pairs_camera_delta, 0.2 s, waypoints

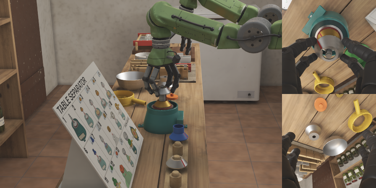R 125 -182 1771, -30 87 39, -80 -1 -60, 126, tips 18 -71 146, 18 71 147, -18 71 147, -18 -71 147. L 71 -14 1489, 3 95 32, -83 21 -52, 46, tips 19 31 146, 18 -31 146, -18 -31 146, -18 31 146. Base. Camera 594, -3 -95 -32

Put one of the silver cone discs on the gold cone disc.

R: position x=+0 y=+0 z=+0 grip=-1 thumb thumb_x=+0 thumb_y=+1 thumb_z=+1 index index_x=+0 index_y=+0 index_z=+0 middle middle_x=+0 middle_y=+0 middle_z=+0 ring ring_x=+0 ring_y=-1 ring_z=+0 | L: position x=+1 y=+24 z=+8 rotation rx=+0.1 ry=-0.1 rz=+0.2 grip=-15 thumb thumb_x=+0 thumb_y=-2 thumb_z=+0 index index_x=+0 index_y=+3 index_z=-1 middle middle_x=+0 middle_y=+3 middle_z=-1 ring ring_x=+0 ring_y=-4 ring_z=-1 | base forward=+0 left=+0 turn_left=+0.0
